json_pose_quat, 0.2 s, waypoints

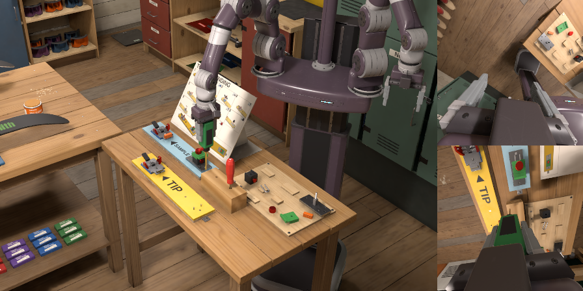R 394 -301 234, 0 -1 -100, -86 51 -1, 46. L 248 334 429, 0 0 -100, 0 -100 0, 94. Base. Camera 2002 431 1346, -77 -33 -55, -39 92 0
{"right": {"position": [0.394, -0.301, 0.234], "rotation": [0.002, 0.493, -0.870, 0.004], "gripper": 0.046}, "left": {"position": [0.248, 0.334, 0.429], "rotation": [0.002, -1.000, 0.000, 0.002], "gripper": 0.094}, "base": [0.000, 0.000, 0.000]}

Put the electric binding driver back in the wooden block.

{"right": {"position": [0.395, -0.266, 0.234], "rotation": [0.001, 0.493, -0.870, -0.001], "gripper": 0.036}, "left": {"position": [0.249, 0.334, 0.429]}}
